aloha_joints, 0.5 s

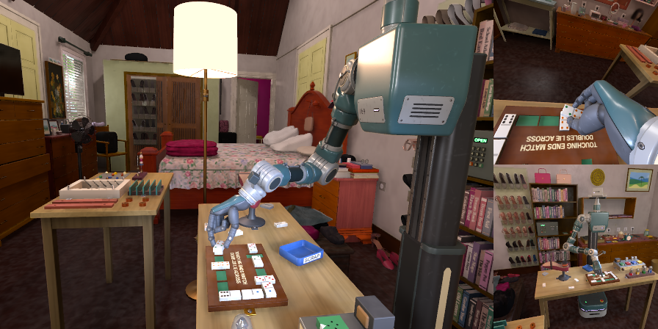R joints 7 29 -43 112 1 -60 73, 459 -26 879, 10 38 -92, 98 -21 1, 10, tips 15 29 124, 15 64 125, 7 45 64, -10 43 57, -22 42 52. Torso joints 836. Base. Camera 411 699 1217, -2 -99 -17, -100 2 3
[0.126, 0.512, -0.754, 1.953, 0.010, -1.045, 1.282, 0.11, 0.015, 0.029, 0.124, 0.015, 0.064, 0.125, 0.007, 0.045, 0.064, -0.010, 0.043, 0.057, -0.022, 0.042, 0.052, 0.836, 0.000, 0.000, 0.000]

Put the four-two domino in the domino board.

[0.245, 0.533, -0.901, 1.828, 0.197, -0.849, 1.081, 0.00, 0.015, 0.038, 0.122, 0.016, 0.056, 0.123, 0.007, 0.044, 0.064, -0.010, 0.043, 0.057, -0.021, 0.041, 0.052, 0.836, 0.000, 0.000, 0.000]
